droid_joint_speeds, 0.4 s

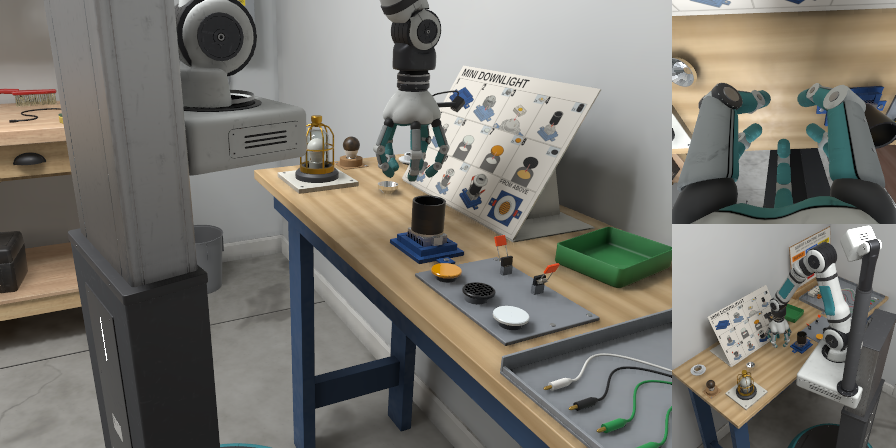R joints 13 15 135 0 30 148, 416 -81 106, 0 0 -100, -94 -34 0, 62, tips 0 -39 147, 37 -12 147, 23 31 146, -23 31 147, -37 -11 147. Torso joints 769. Base. Camera -349 -864 405, 56 75 -36, 80 -60 0

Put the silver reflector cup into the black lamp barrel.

[-0.61, 0.40, -0.35, -0.03, -0.05, 0.27, 0.61, 0.000, 0.000, 0.000, 0.000, 0.000, 0.000, 0.000, 0.000, 0.000, 0.000, 0.000, 0.000, 0.000, 0.000, 0.000, 0.000, 0.000, 0.000, 0.000]
